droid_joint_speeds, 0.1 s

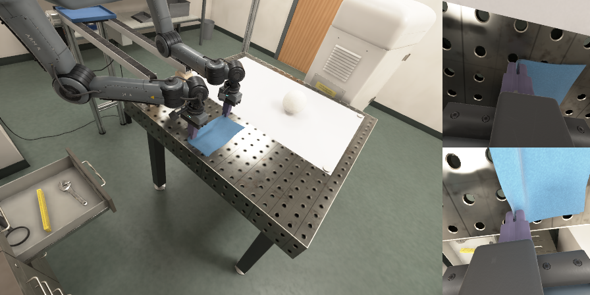R joints 9 -6 -28 86 -15 -97 -33, 426 -7 832, 0 0 -100, 97 -25 0, 3. L joints 13 3 -18 84 50 -99 44, 482 208 831, 0 0 -100, 97 -25 0, 3. Torso joints 513. Base. Camera 701 -565 1425, -18 68 -72, 90 41 16

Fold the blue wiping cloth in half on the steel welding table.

[-0.14, 0.05, -0.08, 0.09, 0.01, 0.07, 0.06, 0.86, -0.18, 0.01, 0.03, 0.13, 0.03, 0.06, -0.04, 0.86, 0.000, 0.000, 0.000, 0.00]
